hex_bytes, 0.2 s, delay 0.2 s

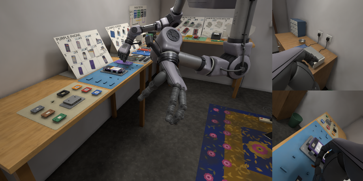R -94 404 1215, -16 99 5, -43 -2 -90, 0, tips 15 39 108, 21 52 110, 5 44 67, -12 41 60, -27 38 55. L 50 252 369, -55 75 -37, -61 -5 79, 96, tips 15 12 123, 26 -105 124, 5 -106 125, -16 -106 122, -40 -102 103. Base. Camera 457, 0 48 88, 100 1 0

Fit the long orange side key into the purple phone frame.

74991687F8448A18CCFFF800800800800800800800800800800800800800800800800800800800800800000800800800800800800800800800800800800800800800800800800
